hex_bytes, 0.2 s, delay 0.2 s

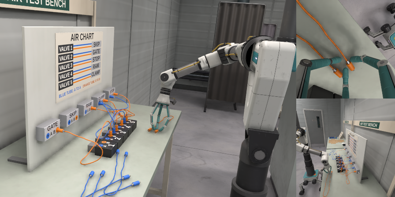R 97 590 1530, -15 95 -27, 4 -26 -96, 25, tips 0 -19 199, 17 10 200, -16 9 200. Base. Camera 607, 2 26 97, 100 -7 0

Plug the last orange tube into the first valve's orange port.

8037FD818800800800EA18008427FC7BF7E78018407D9801800800800
